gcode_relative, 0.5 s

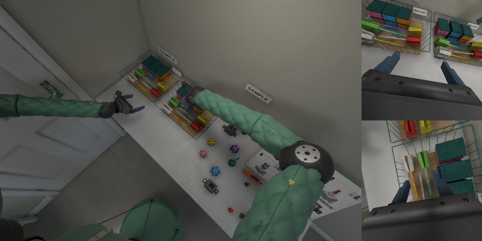R 857 87 170, 16 47 -87, 95 -31 0, 62. L 749 355 149, 77 -28 -57, -34 -94 0, 107. Base. Camera 399 -142 1040, 36 20 -91, 43 -90 -3

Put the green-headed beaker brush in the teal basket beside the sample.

T1 G91 G1 X-52.2 Y-25.7 Z42.1 A13.2 B-4.0 C-0.7 S109.5
T2 G91 G1 X0.0 Y-0.1 Z0.0
M100 (base) 0.0 0.1 0.0
